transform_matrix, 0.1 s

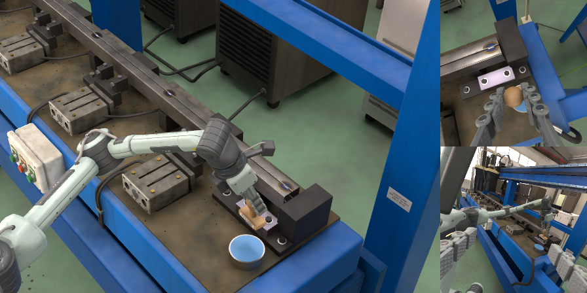R 351 -80 321, -16 98 -7, 99 17 3, 116. L 541 470 161, 33 26 -91, 61 -80 0, 28. Camera 529 -439 1141, -5 74 -67, 100 9 2
right matrix: -0.042 0.985 -0.165 0.351 0.064 0.167 0.984 -0.080 0.997 0.031 -0.070 0.321; gripper: 0.116
left matrix: 0.723 0.605 0.334 0.541 0.548 -0.796 0.256 0.470 0.421 -0.002 -0.907 0.161; gripper: 0.028

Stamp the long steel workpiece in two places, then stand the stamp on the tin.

right matrix: -0.042 0.985 -0.165 0.351 0.064 0.167 0.984 -0.080 0.997 0.030 -0.070 0.321
left matrix: 0.733 0.594 0.331 0.536 0.545 -0.804 0.237 0.456 0.407 0.006 -0.914 0.132; gripper: 0.000
